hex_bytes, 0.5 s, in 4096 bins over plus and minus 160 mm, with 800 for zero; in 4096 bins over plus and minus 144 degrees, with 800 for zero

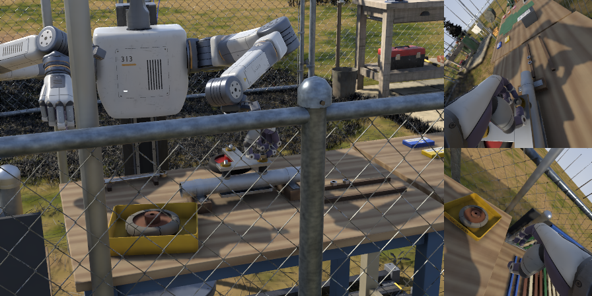R -374 429 1438, 0 100 0, 17 0 -99, 45, tips 15 17 124, 24 76 126, 6 77 125, -10 40 66, -21 39 59. L 92 548 1557, 0 100 0, -82 0 -57, 11, tips 18 -28 107, 18 -65 108, 6 -43 74, -10 -40 66, -21 -39 60. Base. Camera 651, -1 31 95, 100 2 0

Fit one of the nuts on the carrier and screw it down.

800800800800800800894800800800800800800800800800800800800800800800805804807800801829F678017C18018128367FF800800800800800800800800800800800800
